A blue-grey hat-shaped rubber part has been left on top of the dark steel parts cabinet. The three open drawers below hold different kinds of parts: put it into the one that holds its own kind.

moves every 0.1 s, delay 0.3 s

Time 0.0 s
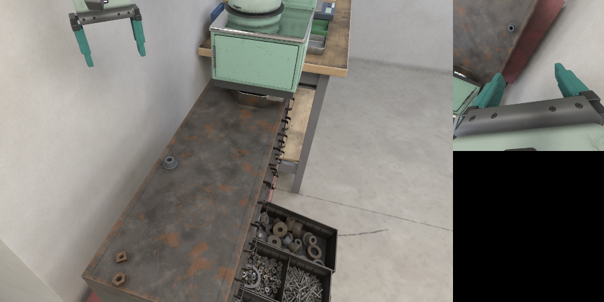C544 R443578398500600500409500459094e489467442

hold
R500501500
R500504499499501501500
R499510497498502501500
R498517495498503502500
R497524494497505503500
R498530493495506503500e486509492
R498534492494507504500e483511492
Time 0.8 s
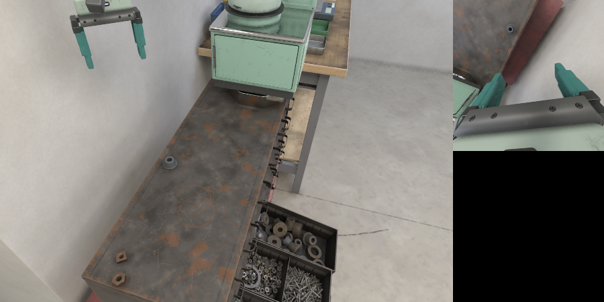C544 R443580397499600498408498460094e488468441

R500538491492509504500e482513489
R503541491491510504500e482515487
R505541492490511503500e480518487
R508540492489511503500e479519487
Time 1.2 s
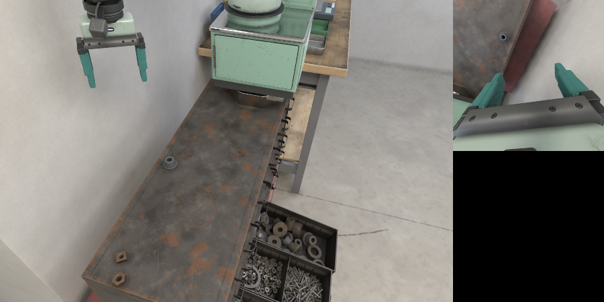C544 R442591394494600493406492468094e483472437

R511539493487511502500
R514536494486512501500
R516532495486513501500
R518528495485513500500e480525488
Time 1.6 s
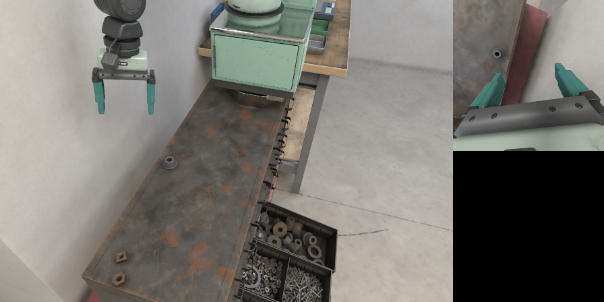C544 R444609391487597481403484485094e475479431

R519523497485513499500e479526490
R519517498485513498500e481525492
R519512499485512498500e482525493
R519509500486511497500e484524494
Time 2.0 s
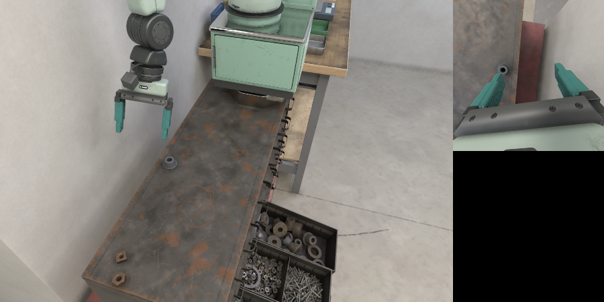C544 R450623388481591464402482506094e466489426

R517505500487511497500e486522495
R514502501488510497500e488520496
R512500501490508497500e490517497
R510500501492506497500e492513498
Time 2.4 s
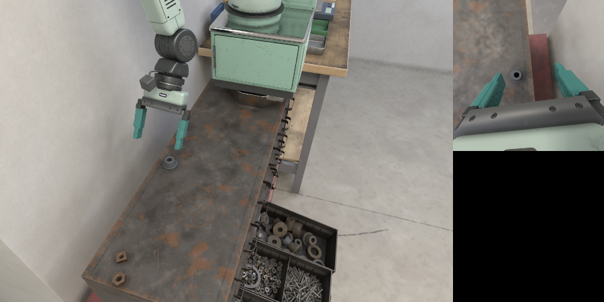C544 R458628388476583450404489527094e458499423

R507499501494505498500
R504499501
R501499500499501500500
R500500500
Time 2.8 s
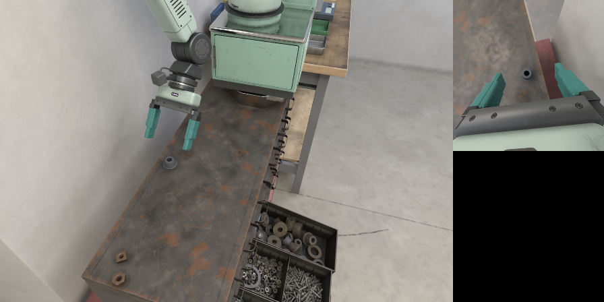C544 R464629388473576441408498539094e454507422

hold
hold
R500501499500500500488
R499505497
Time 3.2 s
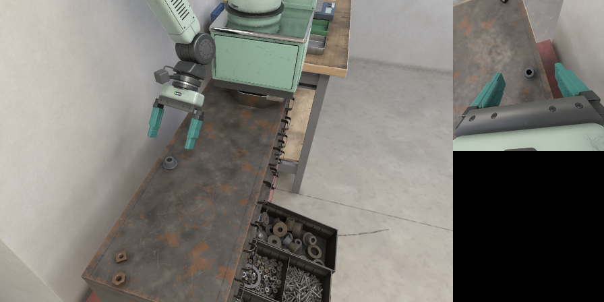C544 R465629389472574439409500542094e453508422

R499510495500500500476e491512502
R498516492e485520505
R496519490500500500491e484524505
R496519490
R496517492500500500497
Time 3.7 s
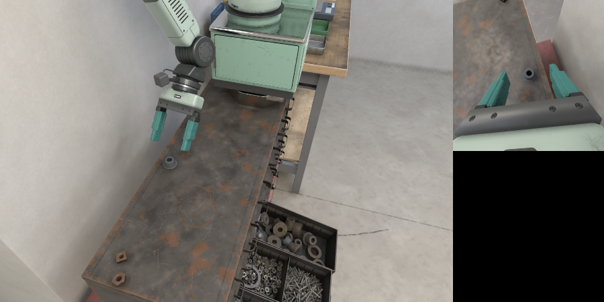C544 R465631387472574439409500542068e452511421

R498513494
R499509496
hold
R500501499
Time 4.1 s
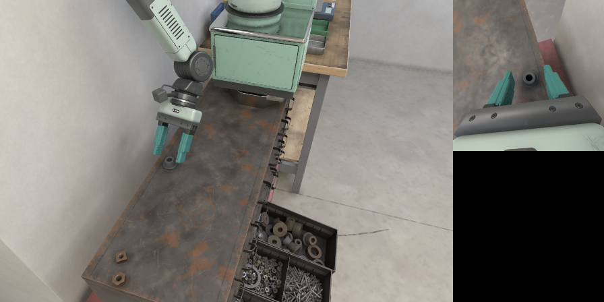C544 R463638384472574440409500542056e447520422

R500500500500500500460
R500500500500500500460
R500500500500500500473
hold
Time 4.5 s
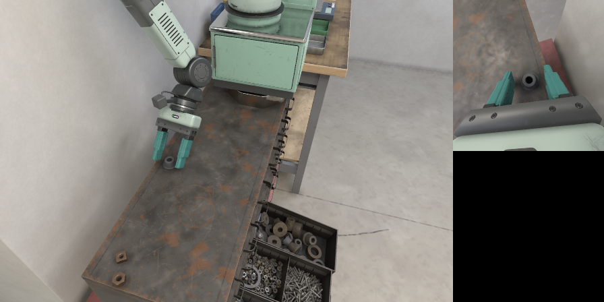C544 R463641383472574440409500542056e447522421

hold
hold
hold
hold
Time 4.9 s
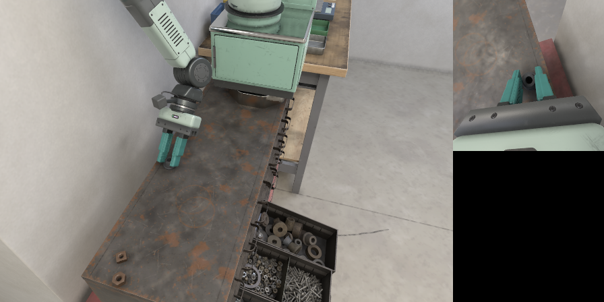C544 R463641382472574440409500542025e447522421

R500500500500500500492
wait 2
R501495500
R503488499500500500504
R510477495
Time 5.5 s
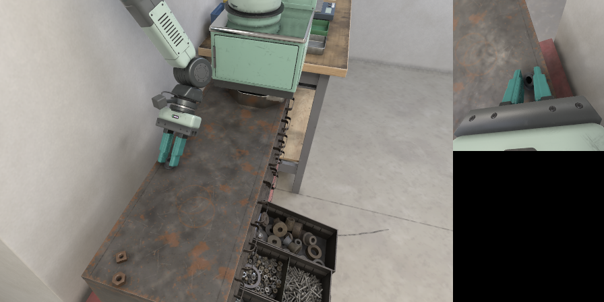C544 R463641382472574440409500542022e447522421

R519469490
R530468484
R539472480e534474478
R547480477500499500500e538483472
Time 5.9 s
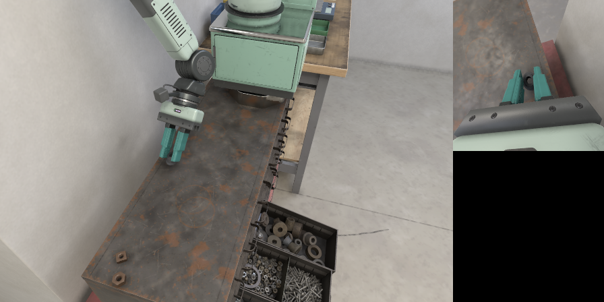C544 R465634381472574440409500542022e449517421

R551488477500498500500e537492470
R553495478499497500500e536501469
R554500480499497500500
R554506482500496500500
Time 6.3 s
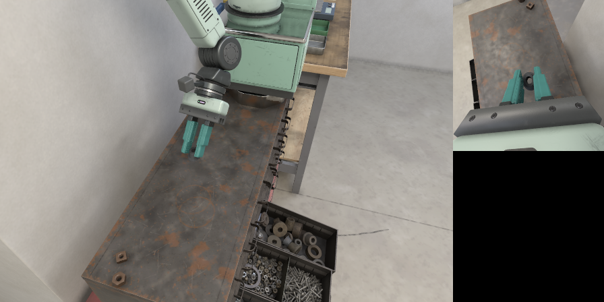C544 R482624373472575439409500541022e462506413

R554511483500496500500
R554517485500496499500
R553520487500496499500
R552525489500495500500
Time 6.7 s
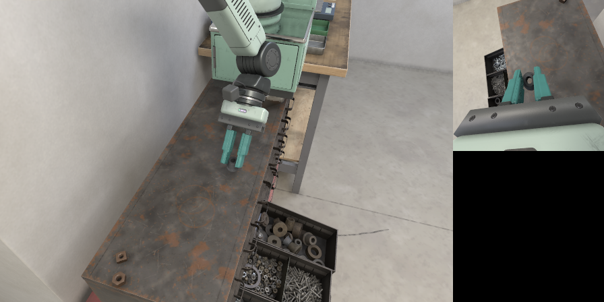C544 R505624364475574438407500537022e477509400

R548528492500496500500
R546533494500496500500
R544537495501496500500
R540540496503495499500
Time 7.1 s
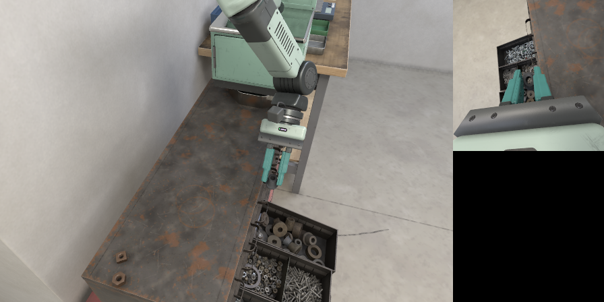C544 R527634359479574436405500531022e492521388

R538544498504495498500
R534547500505496498500e527538494
R531549501506496498500
R527551501507495498500
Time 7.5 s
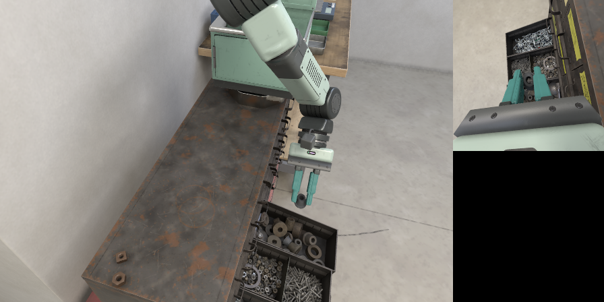C544 R544650357483576437403500525022e506537381

R523553501507495498500
R519554502507496498500
R517555502507497499500
R514555502506497499500
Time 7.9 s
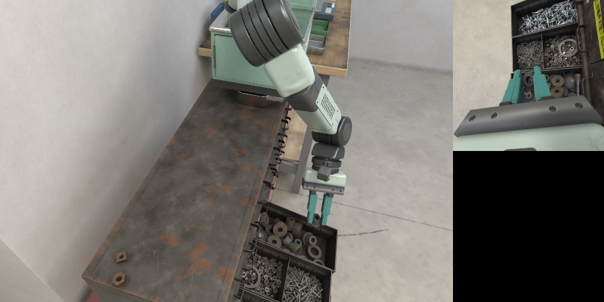C544 R557671357489582444402500519022e516554379

R510551501505498499500
R506545501504498499500
R505538500
R502531500
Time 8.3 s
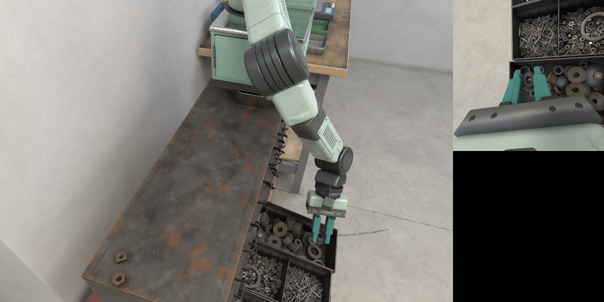C544 R563694358492587451401500515022e523572382

R501525500
R500520500
R500516500
R500512500
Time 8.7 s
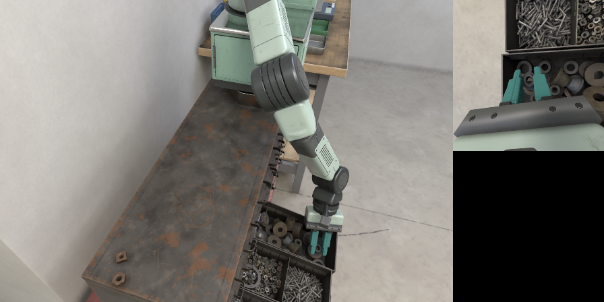C544 R565710358493588453401500514022e527586387

R500508500
R500504500
hold
hold
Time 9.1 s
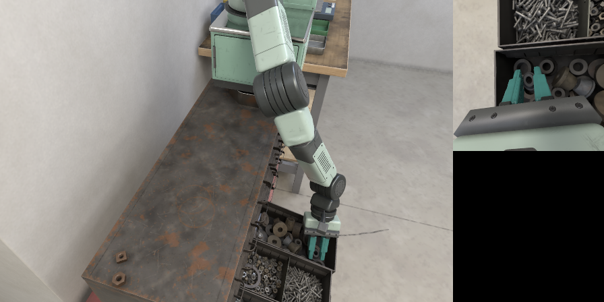C544 R565716358494588453401500514022e529593390

hold
R500501500
R500504500
R500500500
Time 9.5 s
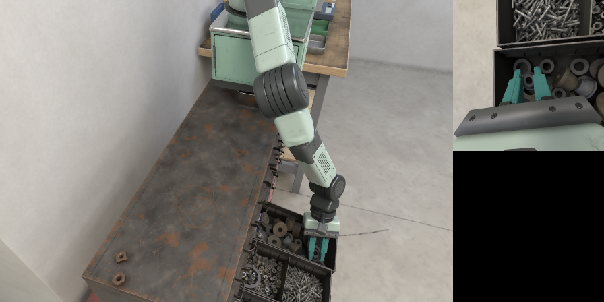C544 R565717358494588453401500514022e529593391

hold
hold
hold
hold
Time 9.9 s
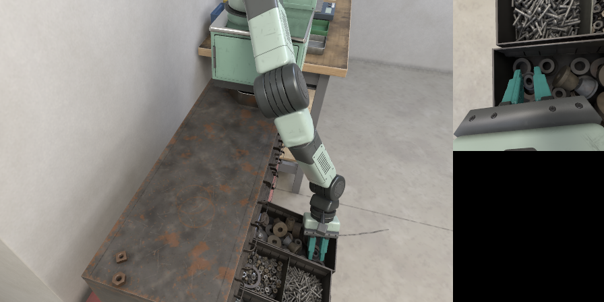C544 R565717358494588453401500514022e529594391

hold
R500500500500500500518
hold
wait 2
R500499500
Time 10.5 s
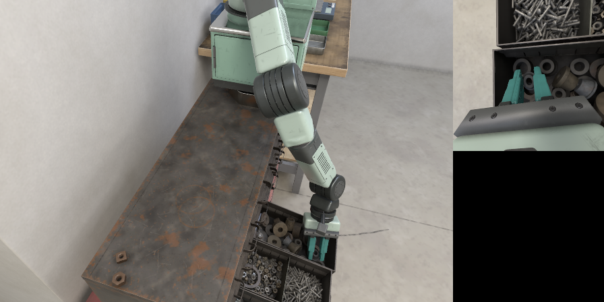C544 R565717358494588453401500514022e529594391

R500494500
R500486500
R500474500
R500464501499500500532
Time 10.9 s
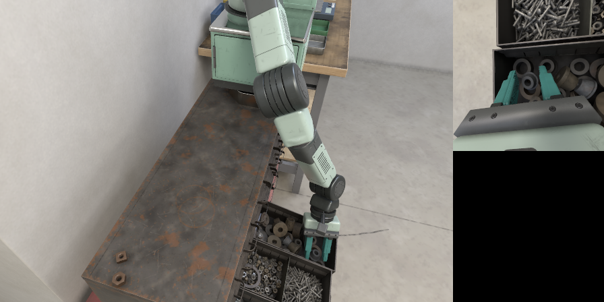C544 R565716358494588453401500514040e529593391

R500455502494500501500
R501450503488500502540
R501451504486501502540
R501456505486501502540e505479494
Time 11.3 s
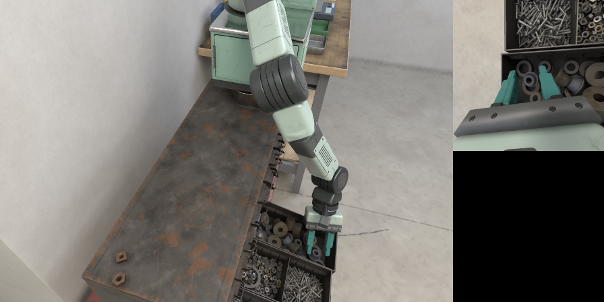C544 R565707358494588453401500514040e526585387

R501467505490500502540
R501479505494500501531
R500489503
hold
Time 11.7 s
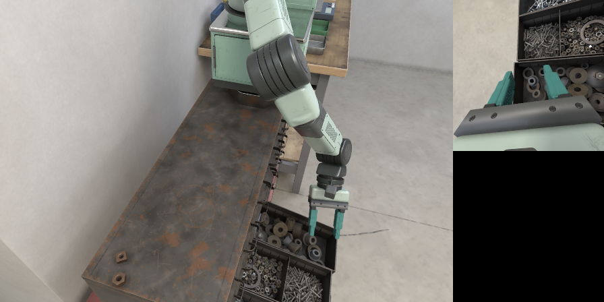C544 R565686360491578438401500514062e525574383

hold
hold
hold
hold
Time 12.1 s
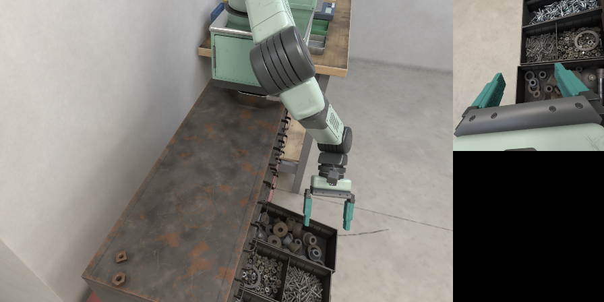C544 R566680361491574434401500514093e526571382

hold
hold
hold
hold
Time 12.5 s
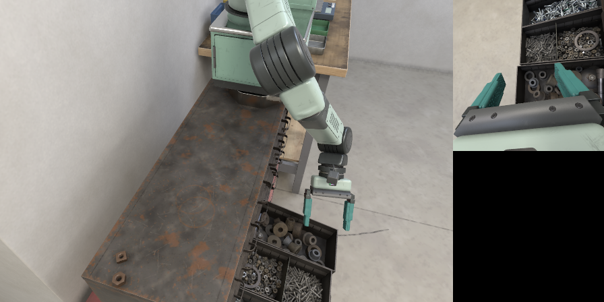C544 R566680361491574434401500514093e526571382

hold
hold
hold
hold
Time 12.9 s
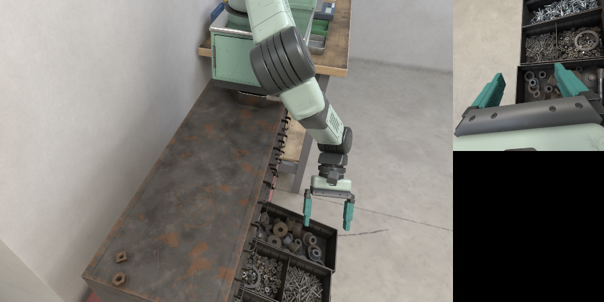C544 R566680361491574434401500514093e526571382

done
